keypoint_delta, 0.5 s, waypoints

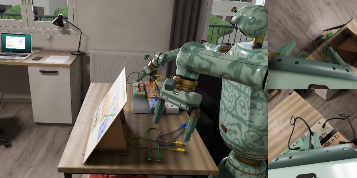R 71 500 1502, -57 77 29, 47 1 88, 9. L 128 345 596, -19 97 -16, -62 1 79, 110. Base. Camera 582, 2 36 93, 100 -6 0

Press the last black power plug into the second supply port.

R498512497508501513499500496 B500500500
